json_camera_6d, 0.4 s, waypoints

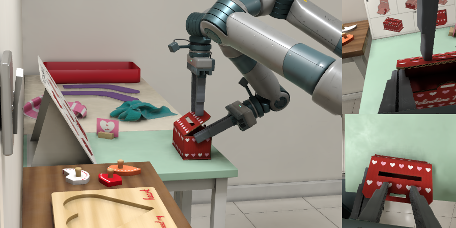R 80 -13 1748, -3 97 24, -19 -24 95, 45. L 83 69 1689, -88 47 -5, -18 -25 95, 2. Base. Camera 538, 3 -97 -24
{"right": {"position": [0.080, -0.013, 1.748], "rotation": [-0.981, 0.018, -0.195, -0.194, -0.243, 0.951], "gripper": 0.045}, "left": {"position": [0.083, 0.069, 1.689], "rotation": [-0.436, -0.847, -0.305, -0.183, -0.248, 0.951], "gripper": 0.002}, "base": [0.000, 0.000, 0.000]}

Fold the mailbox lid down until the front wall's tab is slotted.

{"right": {"position": [0.084, -0.011, 1.749], "rotation": [-0.981, 0.017, -0.194, -0.193, -0.239, 0.952], "gripper": 0.045}, "left": {"position": [0.082, 0.072, 1.689], "rotation": [-0.443, -0.842, -0.308, -0.183, -0.251, 0.951], "gripper": 0.000}, "base": [0.000, 0.000, -0.001]}
